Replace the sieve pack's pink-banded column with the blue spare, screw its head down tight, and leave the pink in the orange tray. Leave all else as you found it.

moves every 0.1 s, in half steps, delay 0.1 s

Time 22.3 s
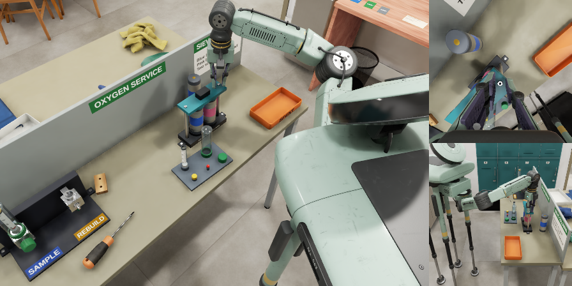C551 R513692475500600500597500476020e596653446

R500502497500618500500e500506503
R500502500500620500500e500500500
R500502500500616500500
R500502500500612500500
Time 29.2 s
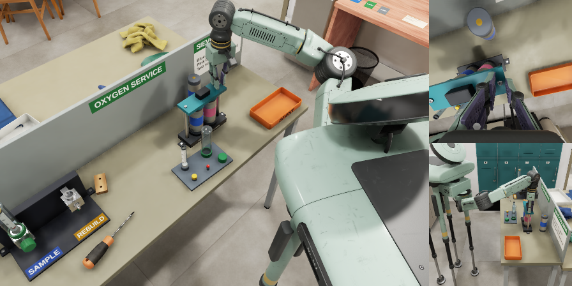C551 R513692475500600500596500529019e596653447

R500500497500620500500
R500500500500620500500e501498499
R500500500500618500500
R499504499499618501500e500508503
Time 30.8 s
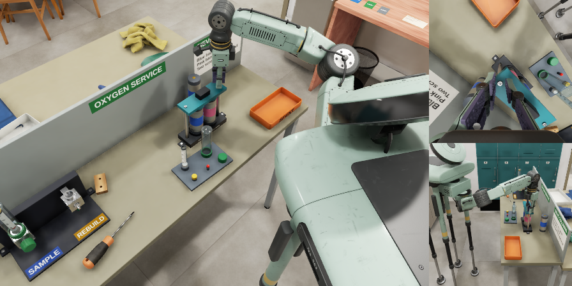C551 R513692474500600500502500400018e596650444

hold
hold
hold
hold
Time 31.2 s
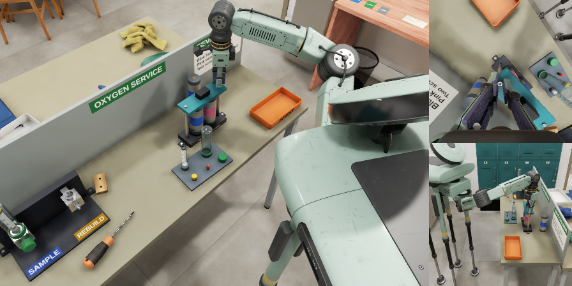C551 R513692474500600500502500400008e596650445

R499500501500500500497
hold
hold
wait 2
R500498500500454500500e500508506
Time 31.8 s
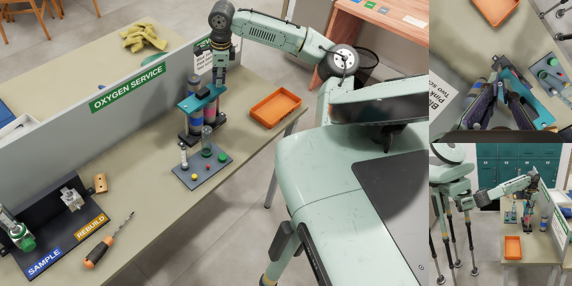C551 R513692474500600500502500400008e596650445

R501498501500406500500
R501498501500382500500e499532518
R500498503500382500500
R500498503500382500500e495532517
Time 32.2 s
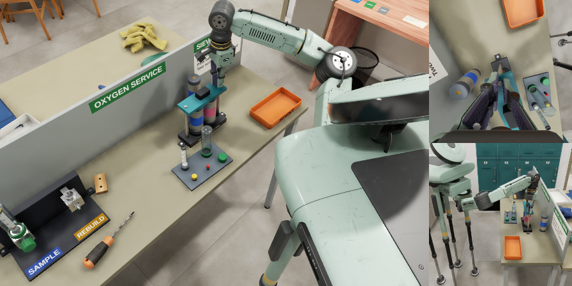C551 R513692474500600500560500420008e596656448

R500498503500382500500
R500498503500380500500e495530514
R500498503500382500500
R500498503500384500500e496510504
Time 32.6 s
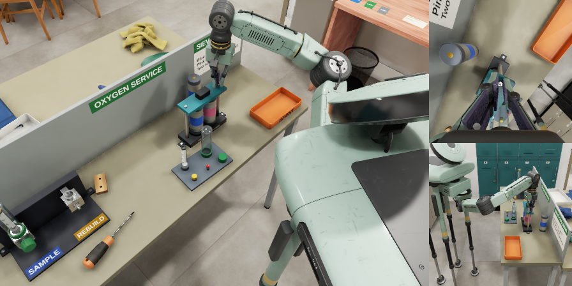C551 R513692475500600500600500490008e595662451

R499498501500382500500e499498499
R499498501500382500500
R499498501500382500500e501498499
R499498501500382500500e501496499
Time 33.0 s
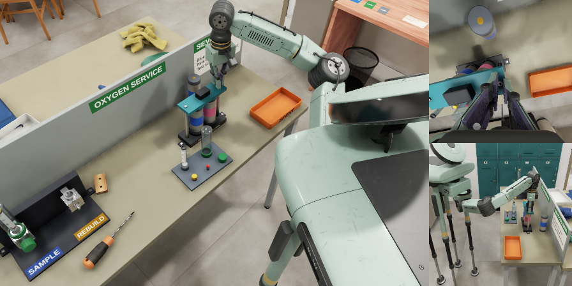C551 R513692475500600500574500567008e594663451

R499498501501382501500e501490496
R499498501500384500500e499496499
R499498501500384500500e499504501
R499498501500382500500e499496499
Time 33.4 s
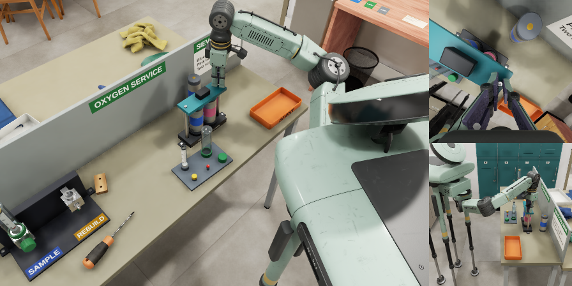C551 R513692475500600500500500600008e594663451

R499498501500382500500e499498499
R499498501500380500500e499502501
R497498500500382500500e501496499
R497498500501382501500e500500500
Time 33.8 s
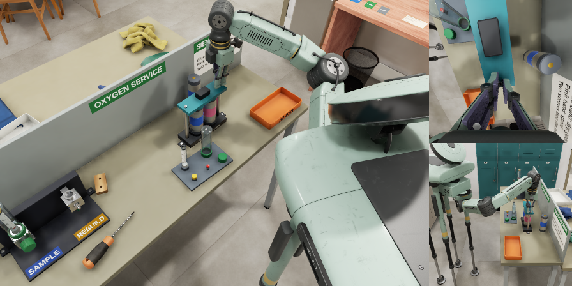C551 R513692475500600500427501568008e594663451

R499498501501382501500e501498499
R500498500500384500500e500498500
R500498500500382500500e500498500
R500498500500382500500e503494497
